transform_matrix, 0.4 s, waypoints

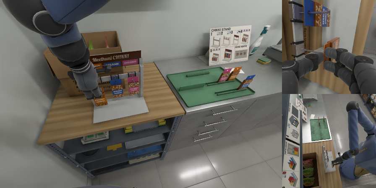R 433 333 204, 34 23 -91, -77 -49 -41, 0, tips 0 -21 177, 15 -1 171, -15 -1 171. Base. Camera 133 25 552, 68 22 -70, 31 -95 0
matrix: 0.540 -0.769 0.341 0.433 -0.841 -0.491 0.226 0.333 -0.006 -0.409 -0.912 0.204; gripper: 0.000; thumb: 0.000 -0.021 0.177; index: 0.015 -0.001 0.171; middle: -0.015 -0.001 0.171
base: 0.000 0.000 0.000

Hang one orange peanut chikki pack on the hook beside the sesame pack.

matrix: 0.541 -0.768 0.343 0.447 -0.841 -0.491 0.227 0.342 -0.006 -0.411 -0.912 0.199; thumb: 0.000 -0.014 0.175; index: 0.015 -0.004 0.169; middle: -0.015 -0.004 0.169
